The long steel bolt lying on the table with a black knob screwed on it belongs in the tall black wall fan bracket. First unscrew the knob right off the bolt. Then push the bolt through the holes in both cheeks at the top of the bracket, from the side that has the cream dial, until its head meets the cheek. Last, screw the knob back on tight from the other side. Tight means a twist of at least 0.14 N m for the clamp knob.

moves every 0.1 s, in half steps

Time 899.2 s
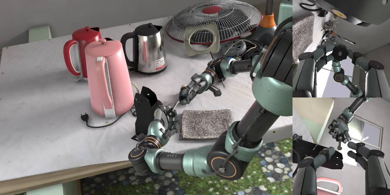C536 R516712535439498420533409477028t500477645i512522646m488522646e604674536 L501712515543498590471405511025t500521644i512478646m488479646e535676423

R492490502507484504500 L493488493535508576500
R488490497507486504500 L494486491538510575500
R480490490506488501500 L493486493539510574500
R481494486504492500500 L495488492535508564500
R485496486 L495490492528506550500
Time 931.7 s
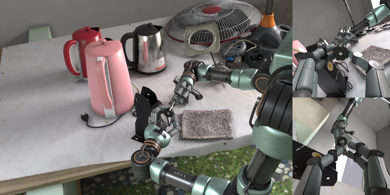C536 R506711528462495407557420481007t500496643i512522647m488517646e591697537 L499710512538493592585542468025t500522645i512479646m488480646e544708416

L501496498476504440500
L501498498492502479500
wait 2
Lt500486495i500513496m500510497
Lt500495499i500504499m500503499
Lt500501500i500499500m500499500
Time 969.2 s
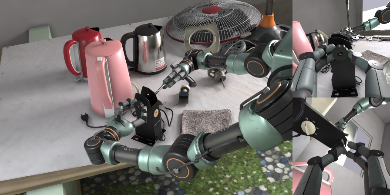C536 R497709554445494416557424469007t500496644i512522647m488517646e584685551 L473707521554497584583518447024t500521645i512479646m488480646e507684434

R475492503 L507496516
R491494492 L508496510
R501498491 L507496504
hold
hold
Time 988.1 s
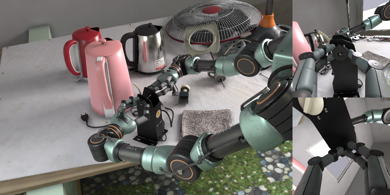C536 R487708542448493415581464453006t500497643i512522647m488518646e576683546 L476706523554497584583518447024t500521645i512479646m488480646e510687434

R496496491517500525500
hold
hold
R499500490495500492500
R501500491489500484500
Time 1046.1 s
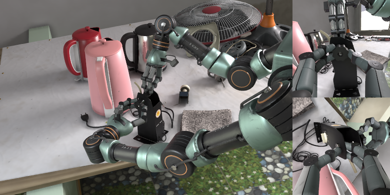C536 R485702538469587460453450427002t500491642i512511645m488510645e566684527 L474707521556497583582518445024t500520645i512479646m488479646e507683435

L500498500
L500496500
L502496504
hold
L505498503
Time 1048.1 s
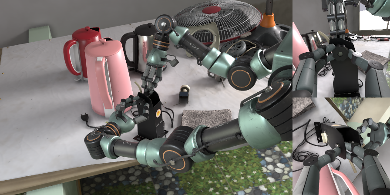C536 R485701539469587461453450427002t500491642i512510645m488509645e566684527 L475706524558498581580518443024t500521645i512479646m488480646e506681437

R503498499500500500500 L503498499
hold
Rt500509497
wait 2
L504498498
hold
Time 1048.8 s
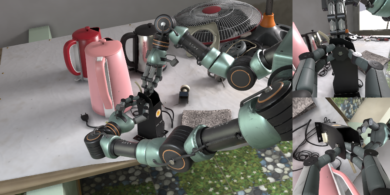C536 R485701539470587462453451427002t500491642i512510645m488509645e566684526 L475706524558498581580518443024t500521645i512479646m488480646e506681437

hold
hold
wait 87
L503498499511500516500
L503498499526500535500
L503498499542500557500
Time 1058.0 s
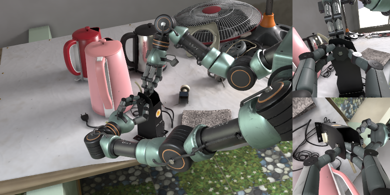C536 R485701539470587462453451427002t500491642i512510645m488509645e566684526 L475706524559498581577533445024t500521645i512479646m488480646e506680438

L503498499554498573500
L503498499560498582500
L503498499561500585500
L502496501561500587500
L502496501562498586500
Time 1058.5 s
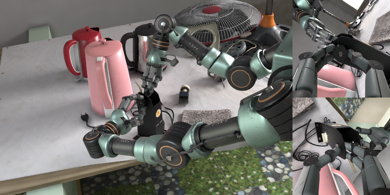C536 R485701539470587462453451427002t500491642i512510645m488509645e566684526 L475706524560499580527595482024t500521645i512479646m488480646e504678439

L503496499564498587500
L503496499562500583500
L503496499561500585500
L506496499562500586500
L506496499561500585500
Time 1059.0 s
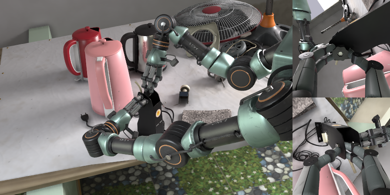C536 R485701539470587462453451427002t500491642i512510645m488509644e566684526 L475706524560500580452580536024t500521645i512479646m488479646e504678439

L504496498562498586500
L504496498562498583500
L504496498562500583500
L503496499561500585500
L504496500561500585500
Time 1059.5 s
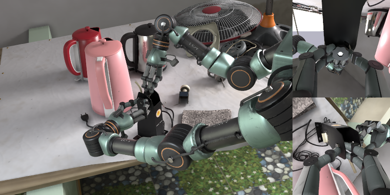C536 R485701539470587462453451427002t500491642i512510645m488509644e566684526 L475706524559501581420495559024t500521645i512479646m488479646e505680438

L506496499562498586500
L506498499562498583500
L504498498562500586500
L504498498561500585500
L506498499562498583500
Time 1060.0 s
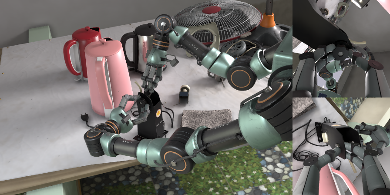C536 R485701539470587462453451426002t500491642i512510645m488509645e566684526 L475705524558501581458415531024t500521645i512479646m488480646e507682437

L506498499563498584500
L504498498561500585500
L504498498561500585500
L504500500562500583500
L504500500562500586500
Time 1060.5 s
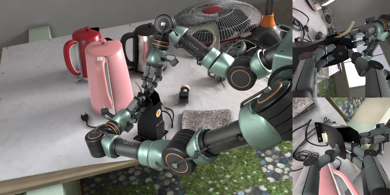C536 R485701539470587462453451426002t500491642i512510645m488509644e566684526 L476706524558499582534409476024t500521645i512479646m488480646e508683437

L504500498561498585500
L504500498558498578500
L503498499536500548500
hold
hold
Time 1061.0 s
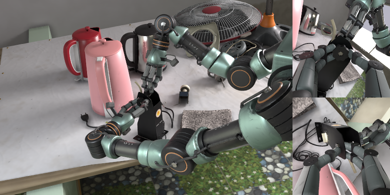C536 R485701539470587462453451427002t500491642i512510645m488509644e566684526 L476706524558498582572453449024t500521645i512479646m488480646e507683437

L503498499500500500500
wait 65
Lt500483494i500514495m500513496
Lt500498500i500501500m500501500
Lt500501500i500499500m500499500
Lt500502500i500498500m500498500
Lt500503500i500497500m500497500
Lt500507500i500493500m500493500
Lt500510499i500491499m500490500
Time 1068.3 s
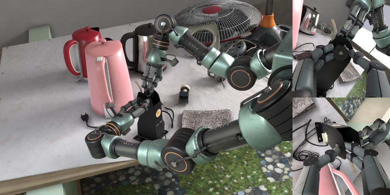C536 R485701539470587462453451427002t500491642i512510645m488509644e566684526 L476706524558498582572453449036t500527646i512473647m488474646e507683437

Lt500507499i500493499m500493500
R501500498 Lt500503500i500497500
hold
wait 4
L504496498476500466500
L504496498451500432500
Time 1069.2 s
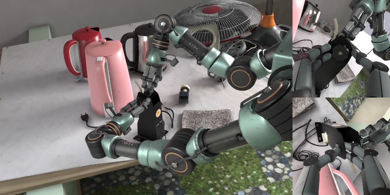C536 R485701539470587462453451427002t500491642i512510645m488509644e566684526 L476706524557499582562436455046t500532646i512469647m488469646e508683437

L503498499438500417500
L501496498438500417500
L501496498439500415500
L501498498439500415500
L501496498439500415500
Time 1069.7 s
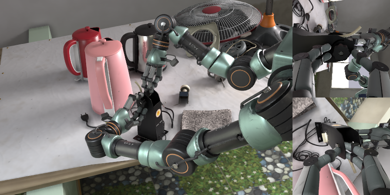C536 R485701539470587462453451427002t500491642i512510645m488509644e566684526 L476706524557500582501400499046t500532646i512469647m488469646e508684436

L501496498439502415500
L503498499439502415500
L500498500439500415500
L503498499438500417500
L501498498440500418500
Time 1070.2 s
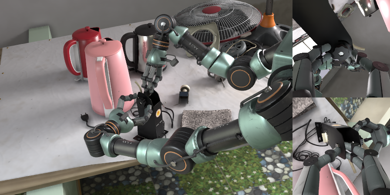C536 R485701539470587462453451427002t500491642i512510645m488509644e566684526 L475706524558501581429451551046t500532646i512469647m488469646e507682437

L501498498439500415500
L501498498440500418500
L503498499440502418500
L503498499439500415500
L503498499438500414500
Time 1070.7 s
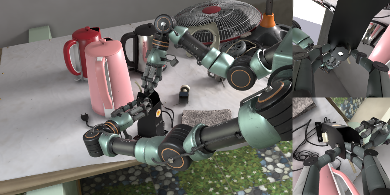C536 R485701539470587462453451427002t500491642i512510645m488509644e566684526 L475706524559500581427543553046t500532646i512469647m488469646e505680438

L504500498438500417500
L504498498441502417500
L504498498441500417500
L502496497438500417500
L505498496438502417500
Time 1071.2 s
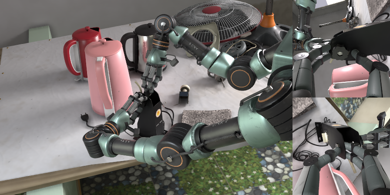C536 R485701539470587462453451427002t500491642i512510645m488509644e566684526 L475706524559500580487599510046t500532646i512469647m488469646e505679438

L505496496439502415500
L504498498441500417500
L505498496440500418500
L505496496438500417500
L504496498438500414500
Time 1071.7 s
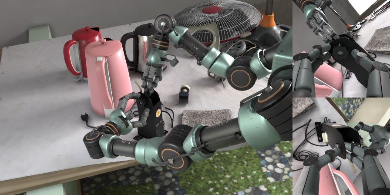C536 R485701539470587462453451427002t500491642i512510645m488509644e566684526 L475706524559499581553576462046t500532646i512469647m488469646e505680438

L504496498441500417500
L504498498441500417500
L502498497444500423500
L502496497464500452500
L504496498487500483500
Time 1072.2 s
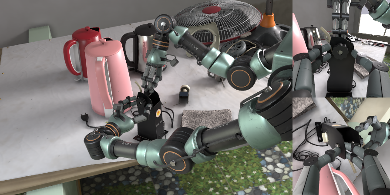C536 R485701539470587462453451427002t500491642i512510645m488509644e566684526 L475706523558499581581502442046t500532646i512469647m488469646e506682437

hold
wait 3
Lt500491500i500508500m500508500
Lt500488500i500512500m500511500
Lt500488500i500512500m500511500
Lt500495499i500503500m500503500
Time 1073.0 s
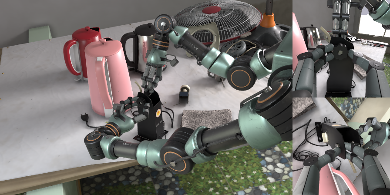C536 R485701539470587462453451427002t500491642i512510645m488509644e566684526 L475706523558498581581502442028t500523646i512477647m488478646e507682437

Lt500488495i500510497m500508498
Lt500477489i500518493m500516494
L503498499506500509500t500475488i500521492m500518493
L501498498517500522500t500480492i500518494m500515495
L501496498533500546500t500482493m500513496
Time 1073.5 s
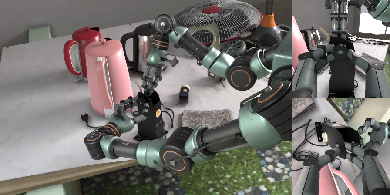C536 R485701539470587462453451427002t500491642i512510645m488509644e566684526 L475706523558498581581512442025t500520645i512477646m488480646e506681437

L501496498549500568500t500481493m500514496
L501496498558500581500
L501496498562500586500
L504496498563500588500
L504496498565500589500
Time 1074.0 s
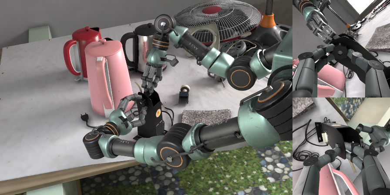C536 R485701539470587461453451427002t500491642i512510645m488509645e566684526 L475706524559499581543585470025t500521645i512478646m488480646e505679438

L503496499562500586500
L503496499564498587500t500482493i500515495m500512496
L503496499563498588500
L504496498565500589500
L504496498562500586500
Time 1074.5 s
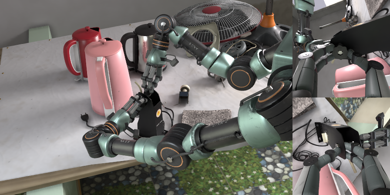C536 R485701539470587461453451426002t500491642i512510645m488509645e566684526 L475706524559500580465590526025t500521645i512478646m488480646e505679438

L503496499563500588500t500483493m500511496
L504498498565500589500
L504498498564500587500t500483494
L504498498563498588500t500482493i500516495m500513496
L504498498563498588500t500479492i500518494m500515495
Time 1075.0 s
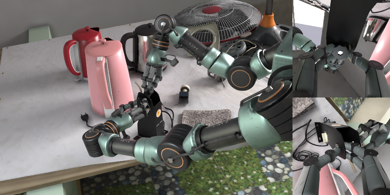C536 R485701539470587461453451426002t500491642i512510645m488509645e566684526 L475706524559501581420512558025t500521645i512478646m488480646e506680437

L504498498563500588500t500477490i500520493m500517494
L504500498564500587500t500476489i500521492
L504500498564498587500
L504500498563498588500i500520493
L504500498563498588500t500476490
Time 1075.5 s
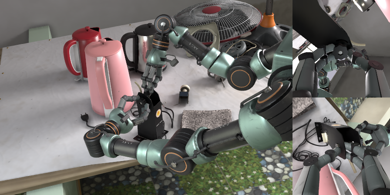C536 R485701539470587462453451426002t500491642i512510645m488509645e566684526 L475705524558500582443429541024t500521645i512478646m488480646e507683436

L503500499562500586500
L503500499562500586500
L504500498563498588500
L504500498564498587500t500482493i500515495m500511496
L504500498564500587500i500516495m500512496
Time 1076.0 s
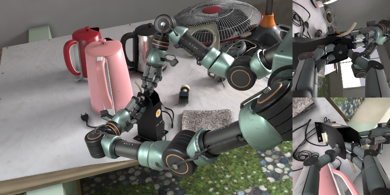C536 R485701539470587462453451427002t500491642i512510645m488509644e566684526 L475706523557500582526405482025t500521645i512478646m488480646e508684436

L503500499564500587500t500479491i500517494m500514495
L503498499562500586500t500481493i500516495m500512496
L503498499548498567500t500484494i500514496m500510497
L503498499526498535500
hold
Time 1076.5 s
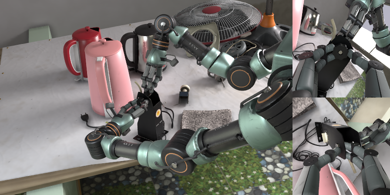C536 R485701539470587462453451427002t500491642i512510645m488509644e566684526 L475706524557498582573455448025t500521645i512478647m488480646e507683436

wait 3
Lt500487495i500512496m500508497
Lt500495499i500504499m500503499
Lt500501500i500499500m500499500
Lt500502500i500498500m500498500
Lt500503500i500497500m500497500
Lt500504500i500496500m500496500
Lt500508500i500492500m500491500
Li500495500
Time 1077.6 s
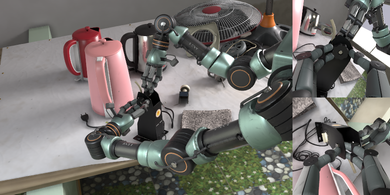C536 R485701539470587462453451427002t500491642i512510645m488509644e566684526 L475706524557498582573455448036t500527646i512473647m488475646e507683436

hold
Li500499500
hold
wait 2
L504496498474502465500
L504496498449502431500
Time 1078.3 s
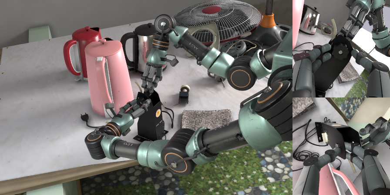C536 R485701539470587462453451427002t500491642i512510645m488509644e566684526 L475706524558498582567444451046t500532646i512469647m488469646e507683436

L501496498440500418500
L501496498440500418500
L503496499440500418500
L502496501439500415500
L502498501439500415500
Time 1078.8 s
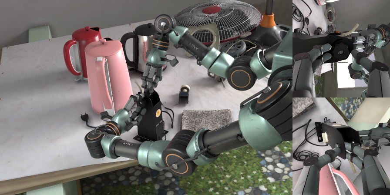C536 R485701539470587462453451427002t500491642i512510645m488509644e566684526 L475706524557500582502400498046t500532646i512469647m488469646e508683436

L503496499439500415500
L503496499438502414500
L501498498439502415500
L500498500440500418500
L503500499438500417500
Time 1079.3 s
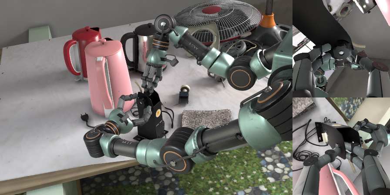C536 R485701539470587462453451427002t500491642i512510645m488509644e566684526 L475706524558501581434441547046t500532646i512469647m488469646e507682437

L503498499438500417500
L503498499439500415500
L503498499441500417500
L503498499439500415500
L503498499439502415500
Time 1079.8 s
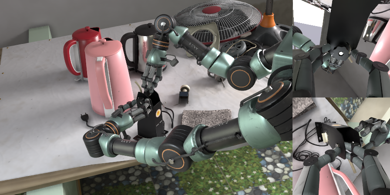C536 R485701539470587462453451427002t500491642i512510645m488509644e566684526 L475706524559500581424533555046t500532646i512469647m488469646e506680438

L504498498438502417500
L504498498440500418500
L504498498438500417500
L504498498438500414500
L504496498439500415500
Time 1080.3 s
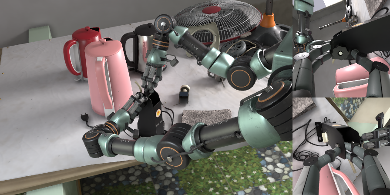C536 R485701539470587462453451427002t500491642i512510645m488509644e566684526 L475706524559500581479597515046t500532646i512469647m488469646e505679438

L505498496441500417500
L504498498439502415500
L504498498438502414500
L506496499440500418500
L507496497440500418500
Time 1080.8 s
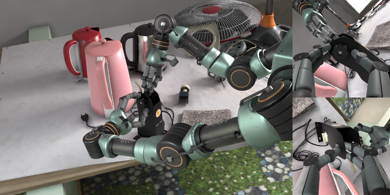C536 R485701539470587462453451427002t500491642i512510645m488509644e566684526 L475707524559499581553576463046t500532646i512469647m488469646e505680438

L505496496439500415500
L504496498439500415500
L504496498443500420500
L503496499463500449500
L503498499486500482500
